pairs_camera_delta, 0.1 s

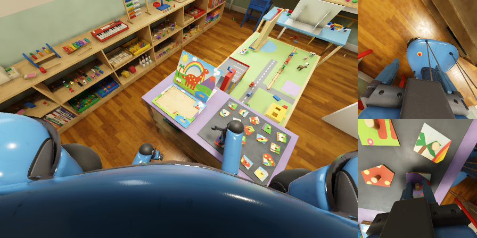R 281 145 791, 0 46 89, -28 85 -44, 28. L -169 266 823, 0 46 89, 99 10 -5, 94. Base. Camera 1580, 0 -46 -89

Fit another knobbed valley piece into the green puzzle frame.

R: position x=+0 y=+0 z=+0 rotation rx=+0.1 ry=+0.0 rz=+0.0 grip=-28 | L: position x=+0 y=+0 z=+0 | base forward=+0 left=+0 turn_left=+0.0
